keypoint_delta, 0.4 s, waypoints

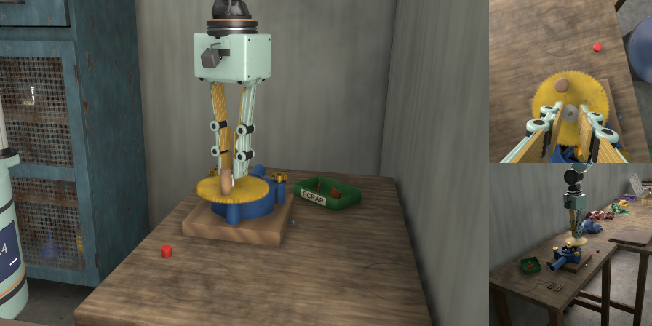R -22 252 806, 0 100 0, -81 0 59, 25. Base. Camera 407, 0 30 95, 100 -1 0

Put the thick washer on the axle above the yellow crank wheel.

R500507500480500515520500486 B500500500
